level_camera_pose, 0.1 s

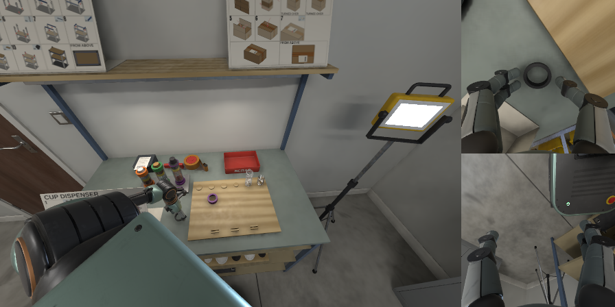R 242 1057 -224, 11 99 9, -79 4 61, 126, tips 0 -75 146, 12 74 147, -12 74 147. L -277 801 375, 0 100 0, 79 0 -61, 56, tips 0 37 145, 12 -36 146, -12 -36 147. Base. Head 35 43. Camera 1682, 0 69 73, 100 0 0
R560764194511599509421504561126t500500500i500500500m500500500 L431700344500600500579500439056t500500500i500500500m500500500 B500500500 E500500

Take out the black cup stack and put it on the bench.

L433692346499600500579500439075t500510500i500491500m500491500 E499500
